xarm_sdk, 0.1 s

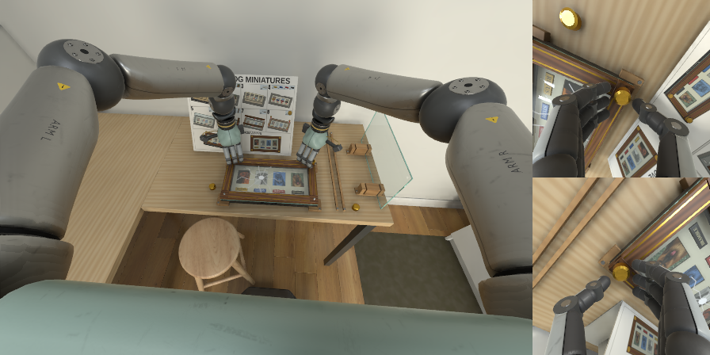R 646 -127 59, -3 3 -100, -78 62 5, 32, tips 0 -25 145, 23 24 147, 0 24 146, -23 24 146. L 639 170 59, -3 -1 -100, 93 36 -3, 32, tips 0 25 145, 23 -24 146, 0 -25 147, -23 -24 146. Base. Head 4 54. Camera 129 5 646, 58 4 -82, 7 -100 0
right.set_servo_cartesian([646.1, -127.4, 58.8, 177.3, 0.3, -128.6])
right.set_gripper_position(215)
right.move_thumb(0.0, -25.2, 144.5)
right.move_index(23.0, 23.8, 146.7)
right.move_middle(0.0, 24.5, 146.4)
right.move_ring(-23.0, 23.6, 146.4)
left.set_servo_cartesian([638.6, 169.7, 59.3, -178.0, 0.1, 111.4])
left.set_gripper_position(218)
left.move_thumb(0.0, 25.4, 144.9)
left.move_index(23.0, -23.7, 146.4)
left.move_middle(0.0, -24.7, 147.1)
left.move_ring(-23.0, -23.8, 146.3)
base.move(0.0, 0.0, 0.0)
head.move(4.0, 54.5)

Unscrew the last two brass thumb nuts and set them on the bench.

right.set_servo_cartesian([648.5, -131.5, 58.7, 177.5, -0.2, -155.9])
right.set_gripper_position(217)
right.move_thumb(0.0, -24.8, 144.4)
right.move_index(23.0, 23.9, 146.7)
right.move_middle(0.0, 24.3, 146.4)
right.move_ring(-23.0, 23.3, 146.6)
left.set_servo_cartesian([635.6, 169.1, 59.6, -178.2, 0.2, 84.4])
left.set_gripper_position(215)
left.move_thumb(0.0, 25.2, 144.9)
left.move_index(23.0, -23.7, 146.3)
left.move_middle(0.0, -24.4, 147.1)
left.move_ring(-23.0, -23.5, 146.4)
base.move(0.1, -0.1, 0.0)
head.move(3.9, 54.4)
